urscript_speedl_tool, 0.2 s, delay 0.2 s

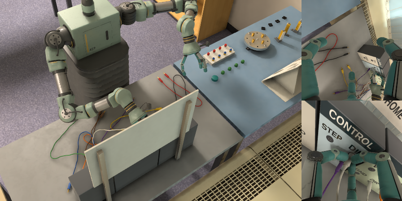R 50 1339 823, 63 43 -65, -70 -5 -71, 11, tips 0 -17 132, 6 4 129, -14 8 132. L 286 1235 1164, 30 75 -58, 49 -65 -58, 119, tips 0 68 147, 58 -34 147, -58 -34 147. Base. Camera 2317, 3 79 61, 100 -3 0

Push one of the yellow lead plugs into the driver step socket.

speedl(in_tool([0.001, -0.017, -0.117, 0.00, 0.00, 0.00]), a=5) # right
rq_move(210) # right
set_thumb([0.000, -0.020, 0.005]) # right
set_index([0.050, 0.035, 0.016]) # right
set_middle([-0.011, 0.009, 0.000]) # right
speedl(in_tool([-0.076, -0.064, 0.045, 0.35, 0.22, -0.49]), a=5) # left
rq_move(94) # left
set_thumb([0.000, -0.028, 0.000]) # left
set_index([-0.027, 0.021, 0.000]) # left
set_middle([0.036, 0.021, 0.000]) # left
set_base([0.000, 0.000, 0.00])
